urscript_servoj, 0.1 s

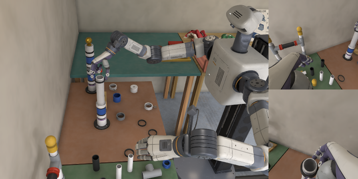R joints 71 16 -35 71 46 -80 44, 735 -83 329, 4 46 -89, 100 -6 1, 31, tips 15 15 124, 15 78 125, 6 44 72, -10 41 64, -22 40 57. L joints 75 69 -47 75 109 -80 6, 576 415 368, -10 -52 -85, -98 20 -1, 96, tips 15 12 123, 21 -106 124, 4 -106 125, -13 -107 122, -28 -104 102. Torso joints 627. Camera 783 916 1015, -18 -78 -61, -98 19 5
servoj([1.2463, 0.2817, -0.6147, 1.2338, 0.8093, -1.4019, 0.7708]) # right
rq_move(173) # right
set_thumb([0.015, 0.015, 0.124]) # right
set_index([0.015, 0.078, 0.125]) # right
set_middle([0.006, 0.044, 0.072]) # right
set_ring([-0.010, 0.041, 0.064]) # right
set_little([-0.022, 0.040, 0.057]) # right
servoj([1.3155, 1.2013, -0.8259, 1.3117, 1.8966, -1.3965, 0.0994]) # left
rq_move(0) # left
set_thumb([0.015, 0.012, 0.123]) # left
set_index([0.021, -0.106, 0.124]) # left
set_middle([0.004, -0.106, 0.125]) # left
set_ring([-0.013, -0.107, 0.122]) # left
set_little([-0.028, -0.104, 0.102]) # left
set_torso([0.627])

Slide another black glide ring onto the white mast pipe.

servoj([1.1379, 0.3038, -0.5567, 1.2749, 0.8459, -1.3062, 0.7766]) # right
rq_move(182) # right
set_thumb([0.015, 0.018, 0.124]) # right
set_index([0.015, 0.076, 0.126]) # right
set_little([-0.021, 0.040, 0.057]) # right
servoj([1.3156, 1.2009, -0.8260, 1.3108, 1.8962, -1.3968, 0.0989]) # left
